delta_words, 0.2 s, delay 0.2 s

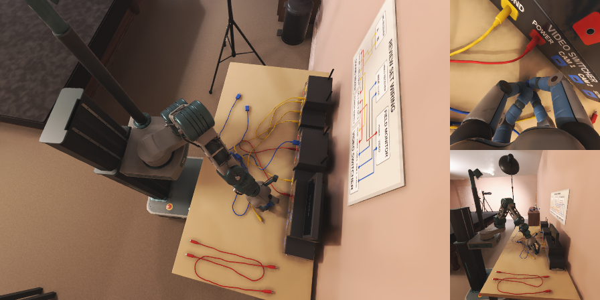R 86 1039 169, 39 91 -13, -29 -1 -96, 15, tips 0 -10 159, 24 0 157, 0 24 165, 7 0 143. Base. Camera 1064, -9 92 38, 100 10 0

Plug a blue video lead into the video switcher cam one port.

R left 1 down 7 away 1 tipaway 1 close 14t500496498i500500500m500494498r499500501
